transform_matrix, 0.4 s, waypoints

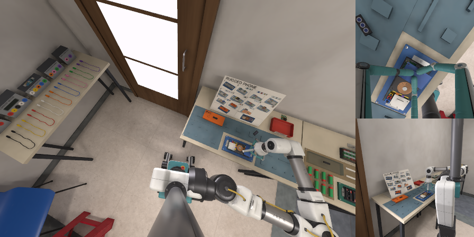R 292 -507 19, 0 0 -100, -97 25 0, 9, tips 0 -9 166, 10 5 168, -10 5 167. Base. Camera 118 -3 950, 36 6 -93, 15 -99 -1
matrix: -0.255 -0.967 0.002 0.292 -0.967 0.255 -0.002 -0.507 0.001 -0.002 -1.000 0.019; gripper: 0.009; thumb: 0.000 -0.009 0.166; index: 0.010 0.005 0.168; middle: -0.010 0.005 0.167
base: 0.000 0.000 0.000

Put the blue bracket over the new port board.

matrix: -0.233 -0.972 0.042 0.294 -0.972 0.231 -0.031 -0.511 0.020 -0.048 -0.999 0.017; gripper: 0.000; index: 0.007 0.004 0.166; middle: -0.006 0.004 0.166
base: 0.000 0.001 0.000
